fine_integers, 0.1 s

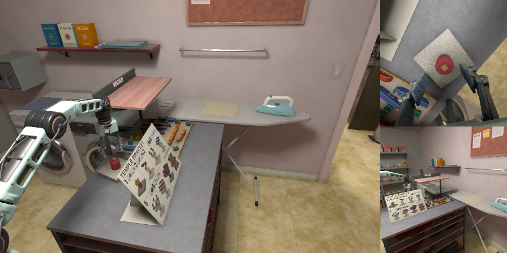R 701 -2 140, 0 1 -100, -71 70 0, 76. Base. Camera -209 -573 844, 86 14 -50, 14 -99 -3
70148,-234,13964,-12116,28908,92,7643,0,0,0

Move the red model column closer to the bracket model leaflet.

70098,-147,12664,-12117,28908,92,7644,0,0,0
